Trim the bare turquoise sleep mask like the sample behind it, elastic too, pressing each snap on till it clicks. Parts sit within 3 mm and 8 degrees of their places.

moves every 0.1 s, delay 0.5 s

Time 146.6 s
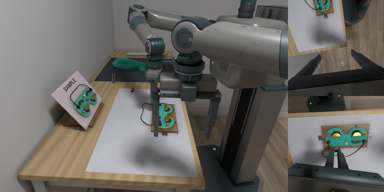C528 R514616452500600500481500402013e491525528 L524587359500600500600500490128e596527315

hold
hold
hold
R500499501
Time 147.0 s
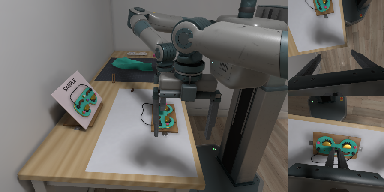C528 R521619444500600500492500400013e492527521 L524587359500600500600500490128e596527315

hold
hold
hold
hold
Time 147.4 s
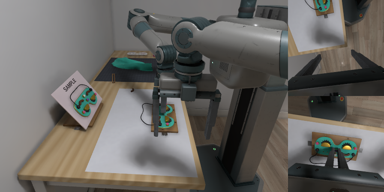C528 R521620444500600500493500400013e492529520 L524587359500600500600500490128e596527315

R501500501
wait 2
R501503501
R501506501
R501508501
R501507501
R501506501
R501505501
R501506501
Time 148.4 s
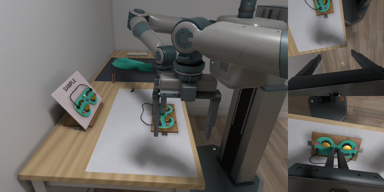C528 R521621444500600500493500400013e492529520 L524587359500600500600500490128e596527315

R501507501
R501509501
R501511501
hold
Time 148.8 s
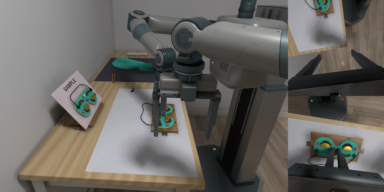C528 R521624444500600500493500400013e492531520 L524587359500600500600500490128e596527315

R501511501
hold
hold
hold
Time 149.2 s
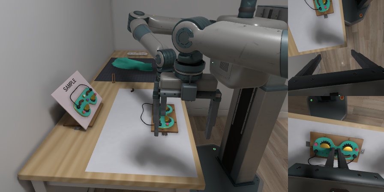C528 R521624444500600500493500400013e491531520 L524587359500600500600500490128e596527315

R501504501
R501500501500500500510
R501499501500500500507
hold
